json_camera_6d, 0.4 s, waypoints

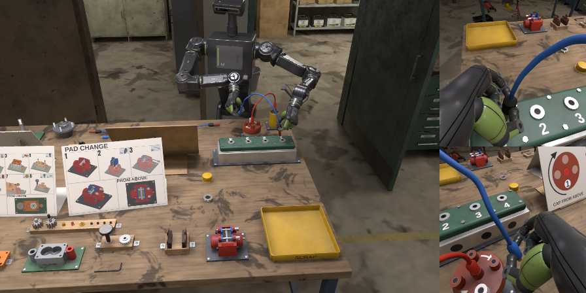R 113 -171 2001, 46 88 9, -66 41 -63, 4, tips 18 34 106, 18 61 107, 6 45 63, -10 43 56, -22 42 50. L 292 -90 1831, -60 70 38, -10 -54 84, 6, tips 18 -33 106, 18 -64 107, 6 -45 63, -10 -43 56, -22 -42 51. Base. Camera 1106, 0 -83 -55
{"right": {"position": [0.113, -0.171, 2.001], "rotation": [0.597, -0.233, -0.767, -0.656, 0.409, -0.635], "gripper": 0.004, "thumb": [0.018, 0.034, 0.106], "index": [0.018, 0.061, 0.107], "middle": [0.006, 0.045, 0.063], "ring": [-0.010, 0.043, 0.056], "little": [-0.022, 0.042, 0.050]}, "left": {"position": [0.292, -0.090, 1.831], "rotation": [-0.791, -0.469, -0.394, -0.097, -0.540, 0.836], "gripper": 0.006, "thumb": [0.018, -0.033, 0.106], "index": [0.018, -0.064, 0.107], "middle": [0.006, -0.045, 0.063], "ring": [-0.010, -0.043, 0.056], "little": [-0.022, -0.042, 0.051]}, "base": [0.000, 0.000, 0.000]}

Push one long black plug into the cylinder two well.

{"right": {"position": [0.128, -0.166, 1.997], "rotation": [0.537, -0.338, -0.773, -0.657, 0.407, -0.635], "gripper": 0.000, "thumb": [0.018, 0.041, 0.103], "index": [0.019, 0.054, 0.104], "middle": [0.006, 0.045, 0.063], "ring": [-0.010, 0.043, 0.056], "little": [-0.022, 0.042, 0.050]}, "left": {"position": [0.264, -0.084, 1.830], "rotation": [-0.751, -0.512, -0.417, -0.098, -0.538, 0.837], "gripper": 0.000, "thumb": [0.018, -0.039, 0.103], "index": [0.019, -0.059, 0.105], "middle": [0.006, -0.044, 0.063], "ring": [-0.011, -0.043, 0.056], "little": [-0.022, -0.042, 0.051]}, "base": [0.000, 0.000, 0.000]}
